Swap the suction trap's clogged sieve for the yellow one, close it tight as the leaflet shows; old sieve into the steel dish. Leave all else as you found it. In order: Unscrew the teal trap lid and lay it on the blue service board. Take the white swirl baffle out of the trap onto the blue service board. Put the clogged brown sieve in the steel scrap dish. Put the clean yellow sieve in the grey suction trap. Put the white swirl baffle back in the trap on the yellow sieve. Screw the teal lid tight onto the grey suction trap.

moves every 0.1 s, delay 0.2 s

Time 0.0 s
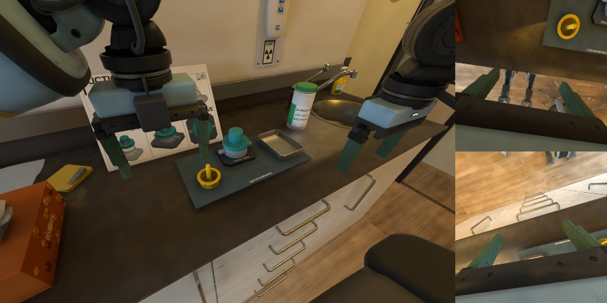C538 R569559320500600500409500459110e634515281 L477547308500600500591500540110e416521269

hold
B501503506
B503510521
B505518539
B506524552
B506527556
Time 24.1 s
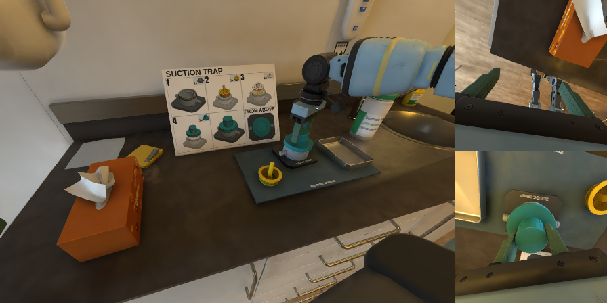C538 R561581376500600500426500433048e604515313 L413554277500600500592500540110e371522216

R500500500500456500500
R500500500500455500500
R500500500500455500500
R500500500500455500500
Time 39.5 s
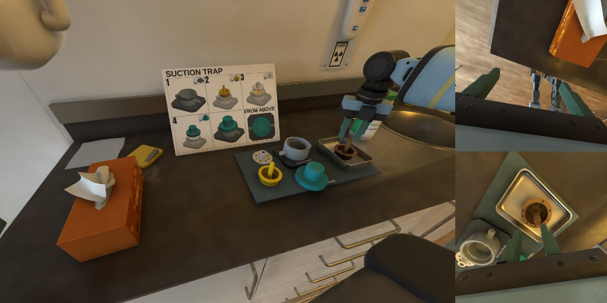C538 R598579372500600500594500465034e625528301 L413554277500600500592500540110e371522216

R454501482500500500500e492495507
R454501481e491493507
R454501481
R454501482
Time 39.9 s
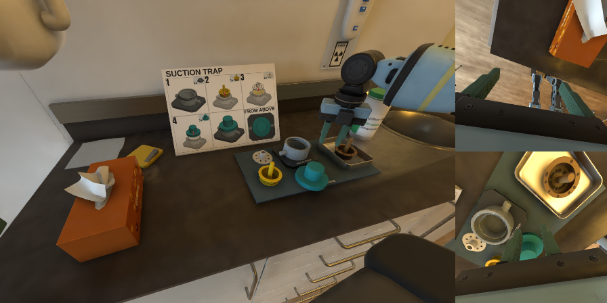C538 R578578364500600500594500465034e623526303 L413554277500600500592500540110e371522216

R454501482
R453501482
R454501481
R457501482
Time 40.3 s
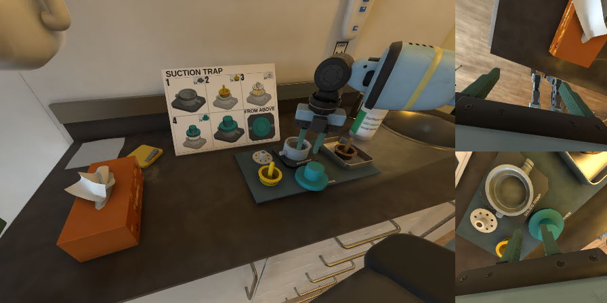C538 R558579356500600500594500465034e616521307 L413554277500600500592500540110e371522216

R462501484
R470501488
R479501492e487498507
R489500496
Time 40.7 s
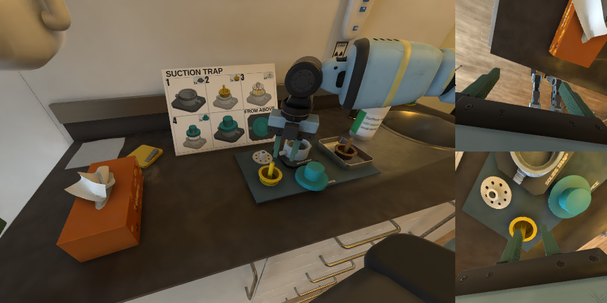C538 R539579348500600500594500465034e606515312 L413554277500600500592500540110e371522216

hold
R500500500
hold
R500502500
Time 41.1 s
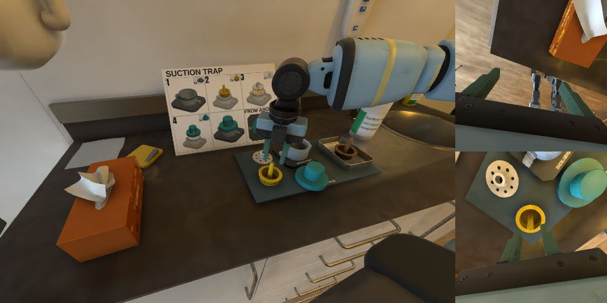C538 R533579346500600500594500465034e602514314 L413554277500600500592500540110e371522216

R500510501
R500520501
R500522501
R500518502
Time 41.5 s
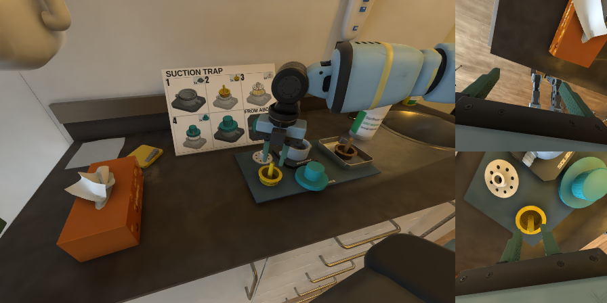C538 R533582346500600500594500465034e602515315 L413554277500600500592500540110e371522216

R500510501
R500503500
hold
R500500500500500500473
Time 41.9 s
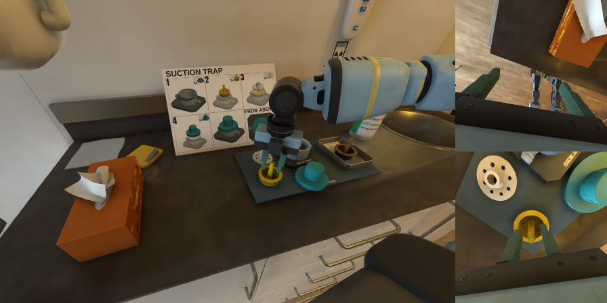C538 R533589347500600500594500465034e601517316 L413554277500600500592500540110e371522216

hold
hold
hold
hold
hold
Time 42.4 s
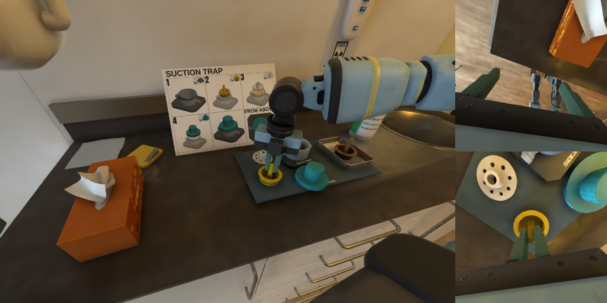C538 R533589347500600500594500465012e601517316 L413554277500600500592500540110e371522216

R501486500500500500494
R503471502
R509465510
R518468518
R525478526
